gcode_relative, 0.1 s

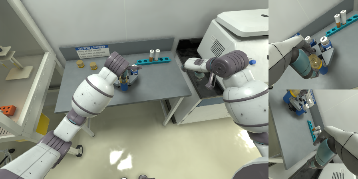R 591 -361 967, 28 -33 -90, 77 64 0, 42, tips 21 16 153, 21 100 155, 8 55 93. L 645 35 907, 0 -1 -100, -99 -13 0, 61, tips 21 -20 153, 33 -96 154, 9 -106 154. Base. Camera 142 -4 1500, 56 -4 -83, -6 -100 0

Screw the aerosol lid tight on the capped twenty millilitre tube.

T1 G91 G1 X0.0 Y0.0 Z0.0 A0.0 B0.0 C0.0 S41.9
T2 G91 G1 X0.0 Y0.5 Z0.4 A0.1 B-0.1 C9.7 S56.7
T2 M100 (thumb) 0.1 -1.6 0.0
T2 M100 (index) 0.0 2.0 0.0
